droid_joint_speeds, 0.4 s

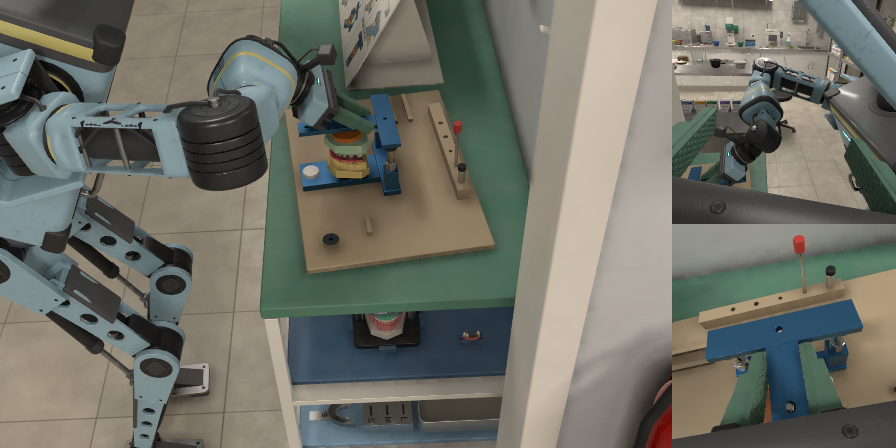R joints 132 30 -110 125 41 -77 -78, 536 -82 127, 78 7 -62, 9 -100 0, 27. L joints 87 38 -1 111 -47 82 -26, 372 193 448, -14 -99 -7, -97 15 -18, 110. Torso joints 407. Camera 514 -1193 990, -3 71 -70, 100 -3 -6

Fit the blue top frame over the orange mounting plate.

[-0.03, -0.01, -0.02, -0.01, -0.04, 0.00, 0.02, 1.00, 0.00, 0.00, 0.00, 0.00, 0.00, 0.00, 0.00, 0.00, 0.000]
